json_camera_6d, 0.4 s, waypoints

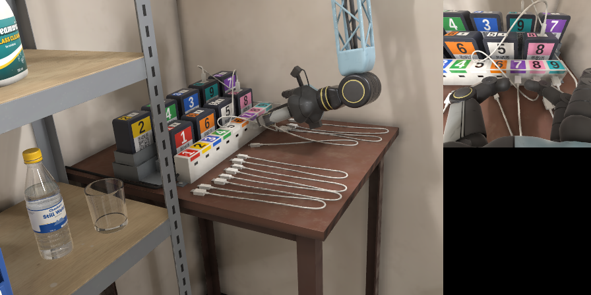R 121 -85 1292, -75 19 63, 55 -33 76, 25, tips 0 -24 158, 30 125 157, 0 23 160, -30 125 157. Base. Camera 484, -9 -92 -37
{"arm": {"position": [0.121, -0.085, 1.292], "rotation": [-0.356, -0.923, -0.144, 0.553, -0.332, 0.764], "gripper": 0.025, "thumb": [0.000, -0.024, 0.158], "index": [0.030, 0.125, 0.157], "middle": [0.000, 0.023, 0.160], "ring": [-0.030, 0.125, 0.157]}, "base": [0.000, 0.000, 0.000]}

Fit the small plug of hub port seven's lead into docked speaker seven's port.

{"arm": {"position": [0.123, -0.088, 1.268], "rotation": [-0.509, -0.855, 0.096, 0.606, -0.277, 0.746], "gripper": 0.023, "thumb": [0.000, -0.025, 0.158], "index": [0.030, 0.125, 0.156], "middle": [0.000, 0.023, 0.160], "ring": [-0.030, 0.125, 0.156]}, "base": [0.000, 0.000, 0.001]}
